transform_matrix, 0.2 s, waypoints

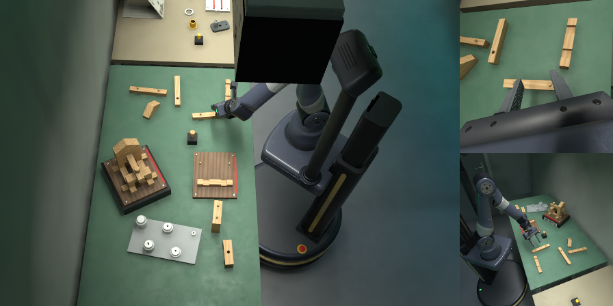R 394 140 92, 62 -29 -73, -48 -87 -6, 49. Base. Camera -203 1100 1620, 24 -45 -86, -81 -58 8
matrix: 0.623 -0.482 0.616 0.394 -0.389 -0.874 -0.291 0.140 0.679 -0.059 -0.732 0.092; gripper: 0.049
base: 0.000 0.000 0.000

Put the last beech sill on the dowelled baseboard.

matrix: 0.507 -0.714 0.483 0.418 -0.544 -0.700 -0.463 0.071 0.669 -0.028 -0.743 0.079
